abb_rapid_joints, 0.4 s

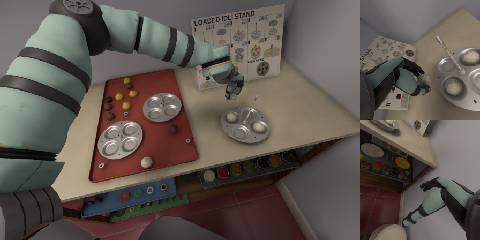R joints 41 134 -77 144 23 -16 98, 304 -409 72, -7 7 -100, 100 -2 -7, 81, tips 13 -10 103, 18 89 104, 3 90 105. L joints 116 43 -110 90 -117 39 -130, 616 30 117, 3 -2 -100, -89 45 -4, 29, tips 12 -18 104, 20 -60 105, 5 -60 105. Torso joints 179. Base. Head 22 41. Camera 177 30 509, 55 28 -79, 36 -93 -8
T_ROB_R: MoveAbsJ [41.0,134.0,-76.6,143.8,22.8,-15.5,98.3], vmax, fine, tool0;
T_ROB_R: g_MoveTo 80.6;
T_ROB_R: Set_thumb [12.6,-10.3,103.3];
T_ROB_R: Set_index [17.8,89.0,104.3];
T_ROB_R: Set_middle [3.4,89.6,105.3];
T_ROB_L: MoveAbsJ [115.7,43.3,-109.5,89.7,-116.7,39.4,-129.7], vmax, fine, tool0;
T_ROB_L: g_MoveTo 28.5;
T_ROB_L: Set_thumb [12.4,-18.5,104.3];
T_ROB_L: Set_index [19.6,-59.6,105.1];
T_ROB_L: Set_middle [5.1,-59.6,105.0];
Set_torso [179.5];
Set_base [0.0,0.0,0.0];
Set_head [21.8,41.2];

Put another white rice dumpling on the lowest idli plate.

T_ROB_R: MoveAbsJ [41.0,134.1,-76.6,143.9,22.8,-15.5,98.4], vmax, fine, tool0;
T_ROB_L: MoveAbsJ [109.7,32.7,-105.1,75.7,-100.1,32.4,-155.6], vmax, fine, tool0;
T_ROB_L: g_MoveTo 13.6;
T_ROB_L: Set_thumb [12.6,-24.9,103.3];
T_ROB_L: Set_index [19.2,-56.5,104.5];
T_ROB_L: Set_middle [5.0,-56.4,104.1];
Set_base [0.0,-0.1,0.0];
